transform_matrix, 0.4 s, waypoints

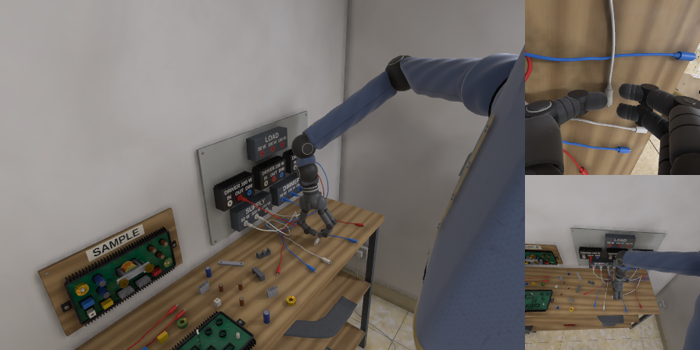R 622 -368 31, -22 5 -98, -97 -13 21, 13, tips 0 -18 159, 15 17 160, -15 17 160. Base. Camera 113 538 750, 60 -70 -40, -77 -63 -6
matrix: 0.119 -0.969 -0.215 0.622 -0.990 -0.132 0.046 -0.368 -0.073 0.208 -0.975 0.031; gripper: 0.013; thumb: 0.000 -0.018 0.159; index: 0.015 0.017 0.160; middle: -0.015 0.017 0.160
base: 0.000 0.000 0.000

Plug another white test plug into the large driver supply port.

matrix: 0.119 -0.971 -0.209 0.623 -0.990 -0.131 0.047 -0.366 -0.073 0.201 -0.977 0.006; thumb: 0.000 -0.019 0.158
